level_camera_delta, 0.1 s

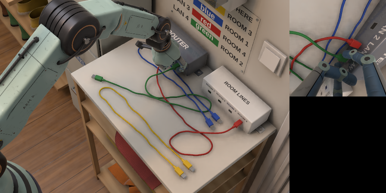R 93 1107 904, 27 95 18, 77 -32 56, 31, tips 0 28 102, 18 10 147, -18 10 147. Base. Camera 1149, 0 82 58, 100 0 0

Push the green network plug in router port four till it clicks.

R495501497492498512500t500500499i500500500m500500500
